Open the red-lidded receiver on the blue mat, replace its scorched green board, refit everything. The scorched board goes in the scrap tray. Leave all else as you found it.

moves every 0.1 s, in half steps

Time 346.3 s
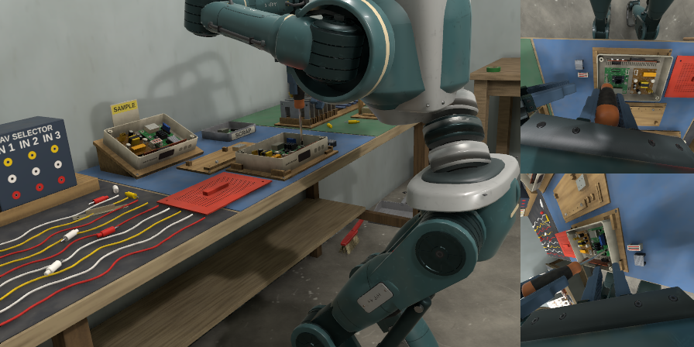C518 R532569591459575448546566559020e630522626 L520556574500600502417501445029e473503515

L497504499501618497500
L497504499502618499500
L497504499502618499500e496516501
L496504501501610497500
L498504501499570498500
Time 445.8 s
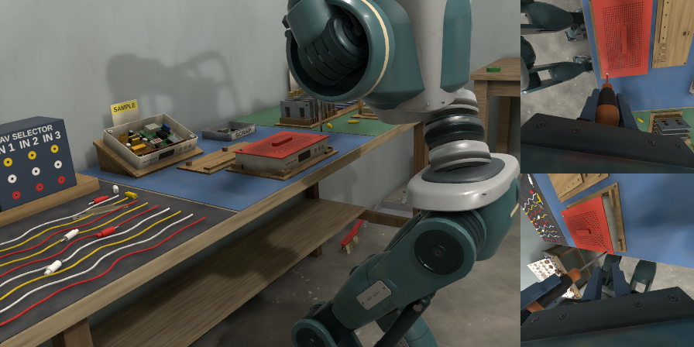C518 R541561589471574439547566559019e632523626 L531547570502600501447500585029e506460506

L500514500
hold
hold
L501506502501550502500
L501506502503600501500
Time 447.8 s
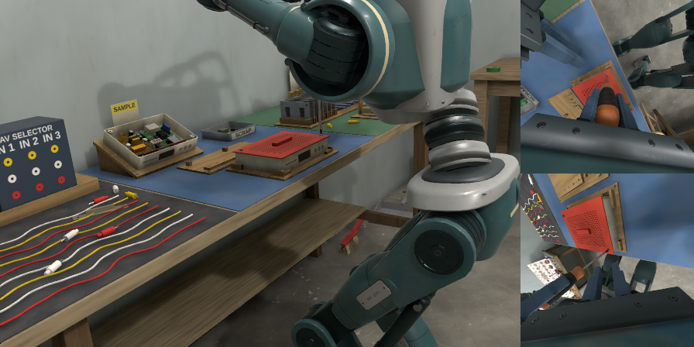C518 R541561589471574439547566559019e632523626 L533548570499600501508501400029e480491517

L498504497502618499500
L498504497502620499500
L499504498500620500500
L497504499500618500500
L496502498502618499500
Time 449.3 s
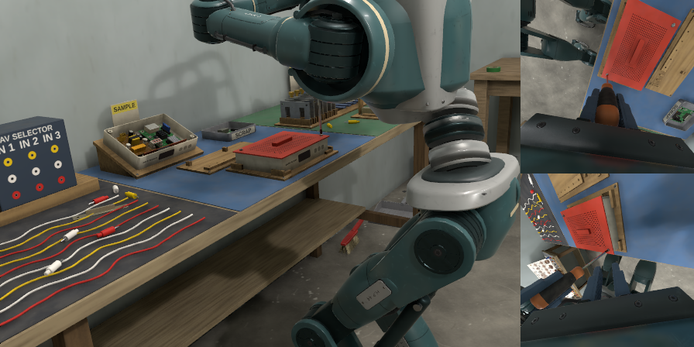C518 R541561589471574439547566559019e632523626 L532548569501600501414500551029e475506520

L500486500498458501500
L502488499498424501500
L503496498498398501500e503474493
L502498499498386501500
L503498501500382500500
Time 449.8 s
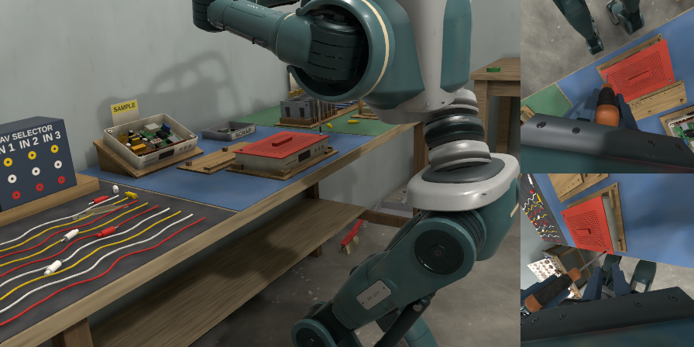C518 R541561589471574439547566559019e632523626 L532547569500600501402500480029e476500519

L504500502499382498500
L501500502497382499500e510466493
L501500502498382501500
L502498503498382501500
L502498503498384501500
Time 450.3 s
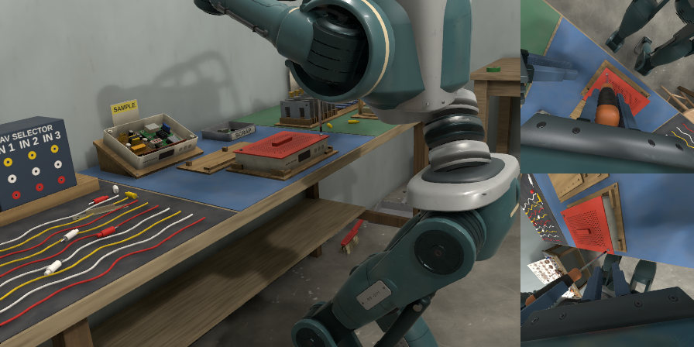C518 R541561589471574439547566559019e632523626 L533547570500600500487500401029e479492517

L499500503498382501500
L499500503500382500500
L499500503500382500500
L497500502498382501500e517464489
L498500501497382499500
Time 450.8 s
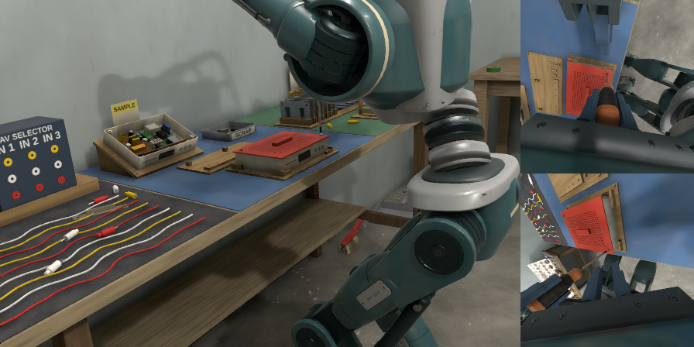C518 R541561589471574439547566559019e632523626 L532547571500600500584500445029e482484515

L498498501498384501500
L497498502498384501500
L497500499498382501500e524460486
L497500499498382501500
L497500499498382501500
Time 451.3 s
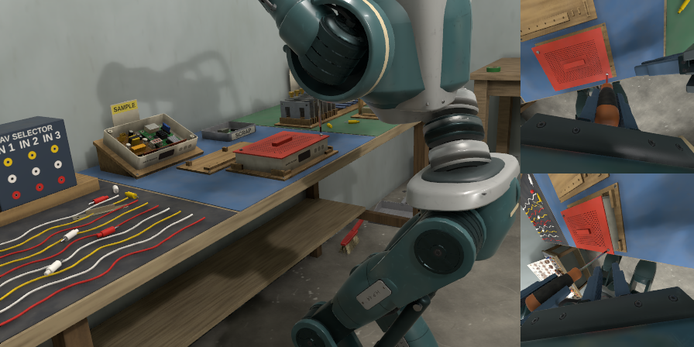C518 R541561589471574439547566559019e632523626 L531547571501600500586499551029e489474512

L499502498498388501500
L499508498498414501500
L499514498500452500500
L500512500500520500500
L501506502502582499500e478526510
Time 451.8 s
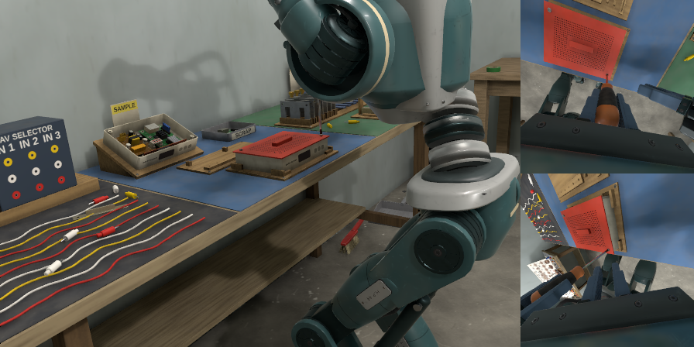C518 R541561589471574439547566559019e632523626 L531548571501600500564499577029e492470511

L501506502502612499500
L503506501502618499500
L503506501502618499500
L503504501502618499500
L502504499502618499500
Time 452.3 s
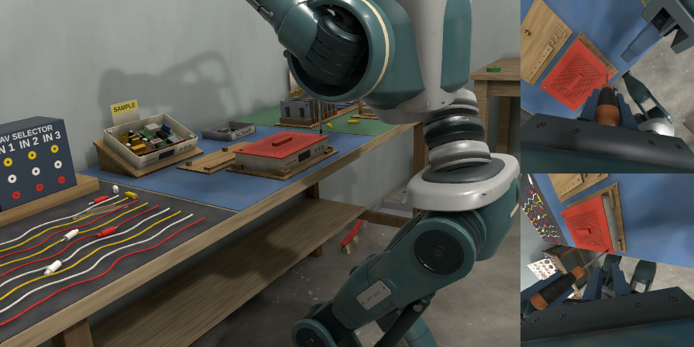C518 R541561589471574439547566559019e632523626 L532548571500600500598500479029e485480514

L502504499502618499500e481534511
L501504497502618499500
L501504497502618499500
L501504497500618500500
L499504498500618500500
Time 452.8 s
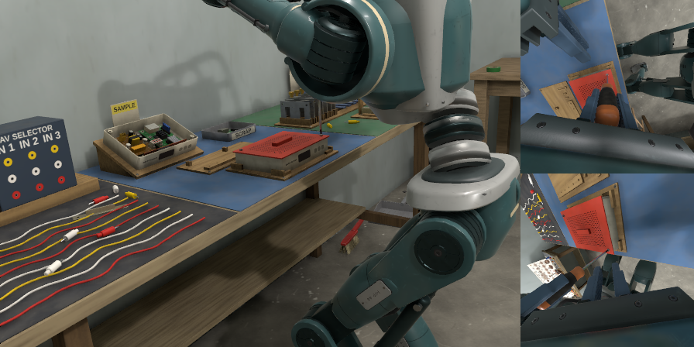C518 R541561589471574439547566559019e632523626 L533549570499600500526501404029e480489517

L499504498502618499500e487530506
L498504497502618499500
L498504497502620499500
L496504498500618500500
L497504499500618500500
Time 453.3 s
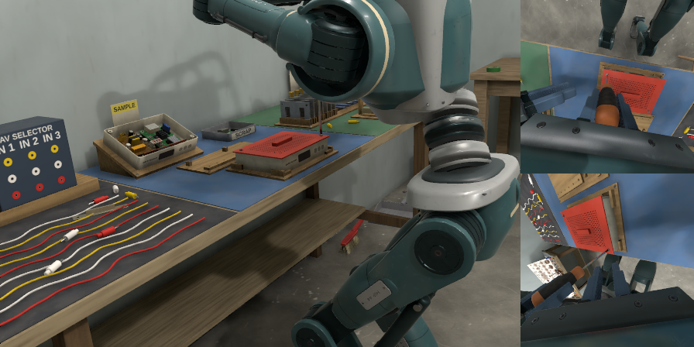C518 R541561589471574439547566559019e632523626 L532549569500600501426501433029e477497518

L497504499502618499500
L496504501502618499500e492526503
L496504501502618499500
L496504501502618499500
L496504501502610499500
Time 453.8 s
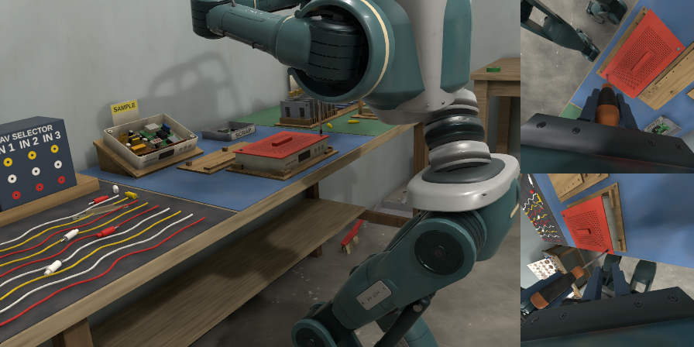C518 R541561589471574439547566559019e632523626 L532549569501600502406501535029e475504519

L498504501500570500500
L500504500500526500500
hold
hold
L500494500500482500500
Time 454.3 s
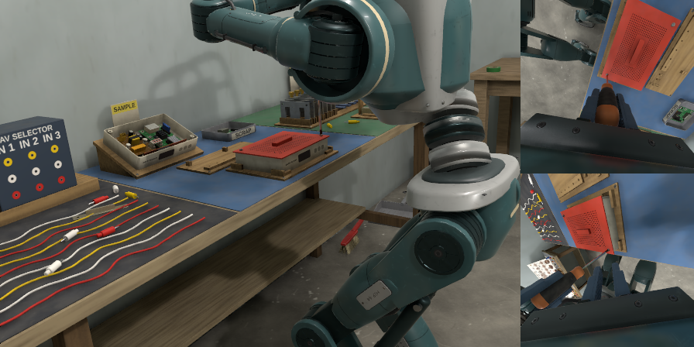C518 R541561589471574439547566559019e632523626 L532549569501600502414500551029e475506520

L500488500498458501500
L500488500497426499500
L502494499497398499500e503472493
L503498501498384501500
L503500501498382501500
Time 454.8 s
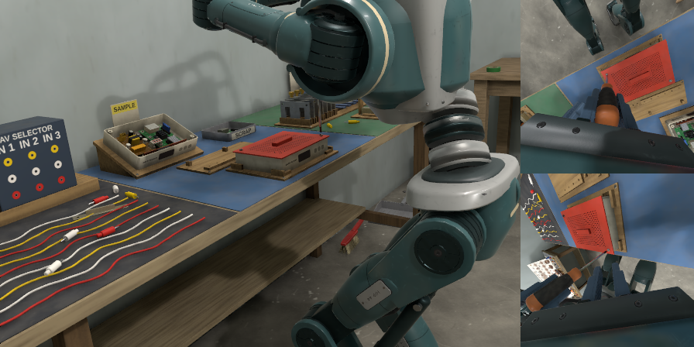C518 R541561589471574439547566559019e632523626 L532547569500600501405500469029e476500519

L503500501500382500500
L501498502500382500500
L502498503498384501500e511468495
L502500503497384499500
L501500502498382501500
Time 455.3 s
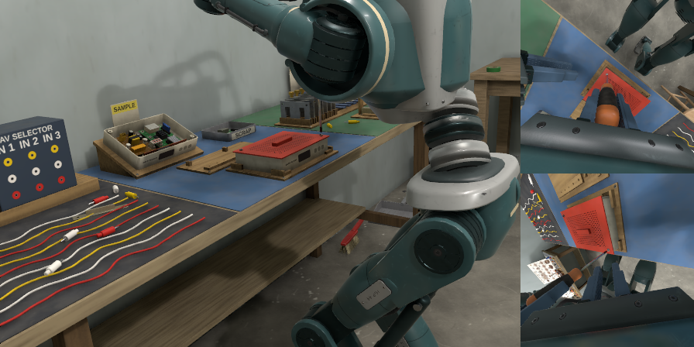C518 R541561589471574439547566559019e632523626 L533547570500600500486500401029e479492518

L499500503498382501500
L499500503498382501500e515464490
L499500503498382501500
L499498503500382500500
L497498502500382500500
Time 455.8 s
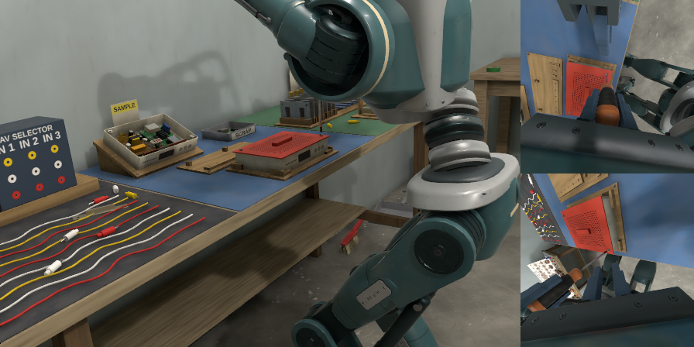C518 R541561589471574439547566559019e632523626 L532547571500600500583500445029e483483515

L496500501498382501500e521464488
L498500501498382501500
L498500501498384501500
L497500499497384499500e529462486
L497500499497382499500
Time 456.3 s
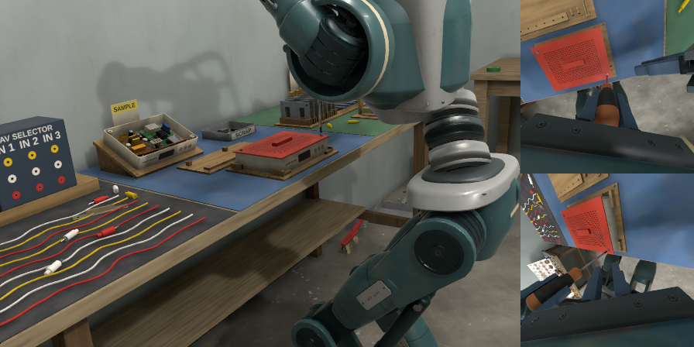C518 R541561589471574439547566559019e632523626 L531547571502600499586499551029e489473512

L499500498498386501500
L499508498498412501500
L499516498498452501500
L500512500500522500500
L501506502502584499500
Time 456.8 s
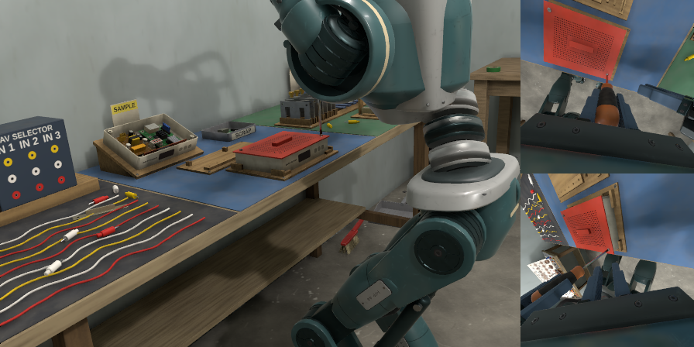C518 R541561589471574439547566559019e632523626 L531549571501600500564500577029e494469511

L501506502502612499500
L503506501502618499500
L502506499502618499500
L502506499502618499500e474536512
L502506499502618499500
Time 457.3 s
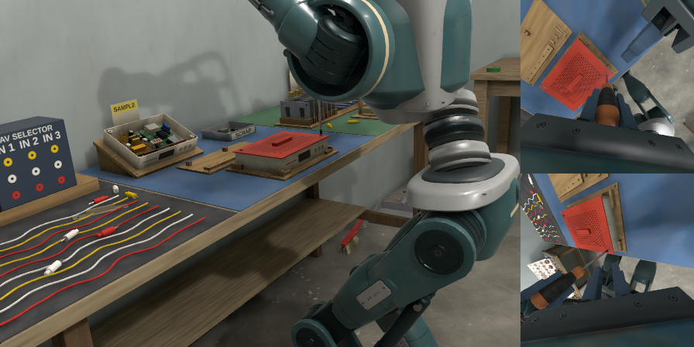C518 R541561589471574439547566559019e632523626 L532549571500600500598500479029e486479514

L502506499502618499500
L502506499502618499500
L501506497502618499500
L501506497502618499500e484532508
L499506498499618498500
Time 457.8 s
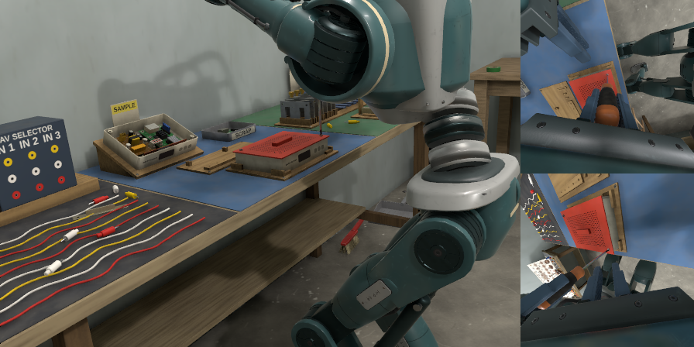C518 R541561589471574439547566559019e632523626 L533549570499600501526501403029e481488517

L499504498499618498500
L498504497502618499500
L498504497502618499500
L498504497502618499500
L496504498502620499500e489528502
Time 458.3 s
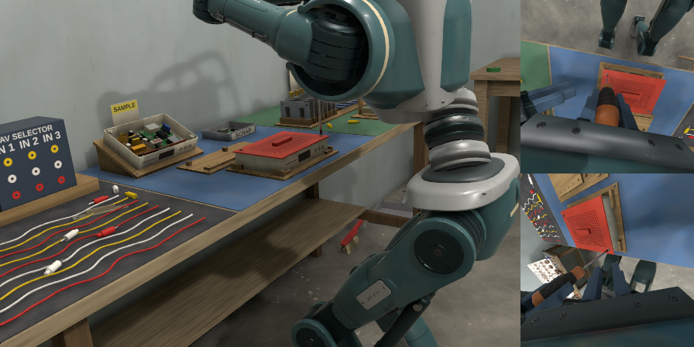C518 R541561589471574439547566559019e632523626 L532549569500600502426501433029e477497518

L496504498500620500500
L496504501500618500500
L496504501500618500500
L496504501502618499500
L496504501502610499500
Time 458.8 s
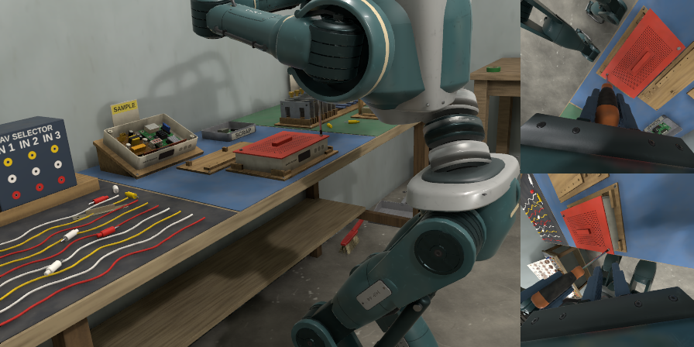C518 R541561589471574439547566559019e632523626 L532549569501600502406500535029e475504519

L497504499500568500500
L498504501500526500500
hold
hold
L500496500498482501500
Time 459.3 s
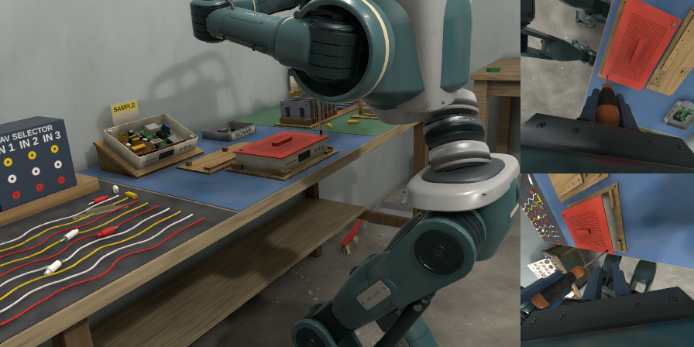C518 R541561589471574439547566559019e632523626 L531549569501600501414500552029e475506520

L500486500498458501500e502480496
L502486499498424501500e503472493
L502494499500396500500e503474493
L503500501500386500500
L503500501497384499500
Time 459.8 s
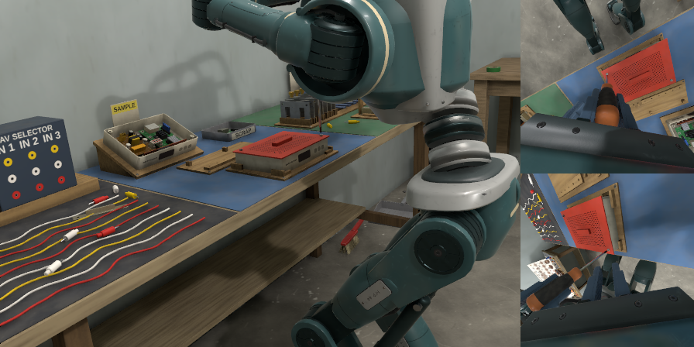C518 R541561589471574439547566559019e632523626 L532547569500600502402501480029e476500519

L503498501497382499500
L503500501498382501500e510466493
L501500502498382501500
L502498503498382501500
L501500504498382501500
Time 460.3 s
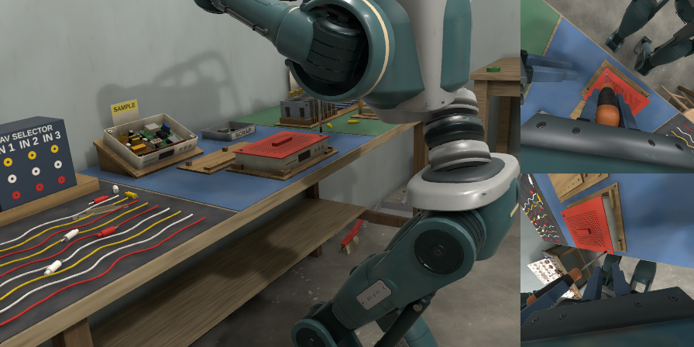C518 R541561589471574439547566559019e632523626 L533547570499600500486500401029e479492517

L499500503498382501500e513466491
L499500503500382500500
L499498503500382500500
L499500503498382501500
L498500501498382501500e521464488
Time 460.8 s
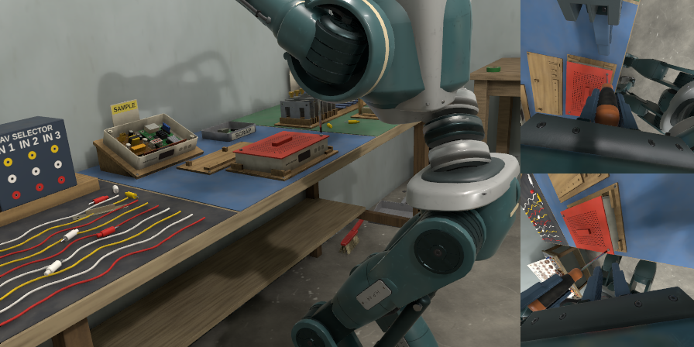C518 R541561589471574439547566559019e632523626 L532547571500600499584500445029e483483515

L497500502498384501500
L496498501498384501500
L497498499498382501500e526462485
L497500499498382501500
L499500498498382501500
